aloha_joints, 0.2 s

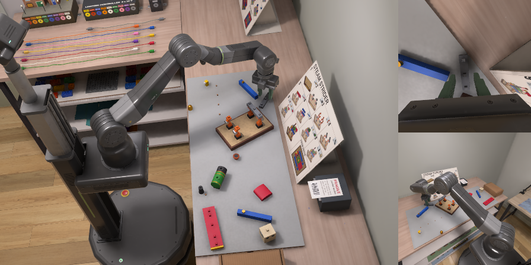R joints -26 68 41 0 71 150, 723 255 53, 0 0 -100, 83 -56 0, 40. Torso joints 477. Base. Camera 524 -1143 1548, -6 63 -77, 99 -5 -12
[-0.460, 1.193, 0.710, -0.004, 1.238, 2.625, 0.36, 0.477, 0.000, 0.000, 0.000]

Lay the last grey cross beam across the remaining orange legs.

[-0.459, 1.205, 0.716, -0.003, 1.220, 2.624, 0.36, 0.477, 0.000, 0.000, 0.000]
